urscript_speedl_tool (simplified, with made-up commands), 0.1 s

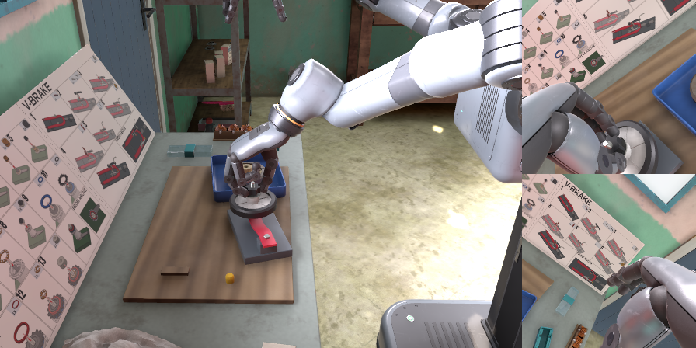R -15 249 1145, 0 100 0, -100 0 3, 96, tips 17 -13 122, 29 106 123, 6 107 125, -18 107 121. L -23 481 803, 1 100 -1, 100 -1 5, 19, tips 18 -27 123, 25 -62 125, 6 -62 125, -13 -40 60. Camera 581, -1 49 87, 100 1 0

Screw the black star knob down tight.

right: speedl(in_tool([-0.001, 0.000, 0.000, 0.00, 0.00, 0.00]), a=5)
right: rq_move(0)
right: set_thumb([0.000, 0.000, 0.000])
right: set_index([0.000, 0.000, 0.000])
right: set_middle([0.000, 0.000, 0.000])
right: set_ring([0.000, 0.000, 0.000])
left: speedl(in_tool([-0.003, 0.006, 0.000, 0.01, 0.00, 1.64]), a=5)
left: rq_move(243)
left: set_thumb([0.000, 0.000, 0.000])
left: set_index([0.000, 0.000, 0.000])
left: set_middle([0.000, 0.000, 0.000])
left: set_ring([0.000, -0.005, -0.010])
